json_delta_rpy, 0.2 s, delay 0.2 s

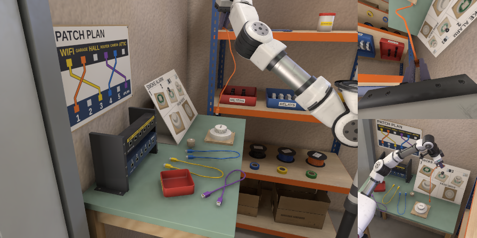R 687 -400 1400, 29 -36 -88, 78 62 0, 12. Camera 476 733 1407, 32 -87 -37, -94 -35 0

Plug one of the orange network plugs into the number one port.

{"arm": {"position": {"x": -3.0, "y": 43.1, "z": -2.2}, "rotation": {"roll": 0.1, "pitch": 0.2, "yaw": 4.3}, "grip": 0.00}}
